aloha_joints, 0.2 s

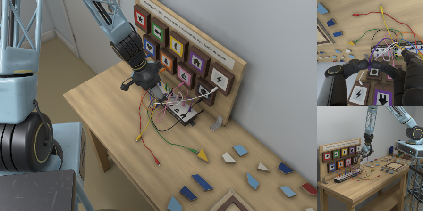R joints 8 41 -29 133 -60 4 11, 418 -363 253, -8 -39 -92, 94 29 -20, 3, tips 0 -15 159, 30 95 176, 0 11 162, -30 95 176. Torso joints 822. Base. Camera -302 -284 1156, 60 -6 -80, -10 -99 0
[0.148, 0.723, -0.506, 2.319, -1.053, 0.066, 0.194, 0.02, 0.000, -0.015, 0.159, 0.030, 0.095, 0.176, 0.000, 0.011, 0.162, -0.030, 0.095, 0.176, 0.822, 0.000, 0.000, 0.000]

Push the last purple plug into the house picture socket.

[0.262, 0.715, -0.399, 2.227, -1.143, 0.144, 0.062, 0.00, 0.000, 0.005, 0.144, 0.030, 0.095, 0.176, 0.000, -0.021, 0.136, -0.030, 0.096, 0.176, 0.822, 0.000, 0.000, 0.000]
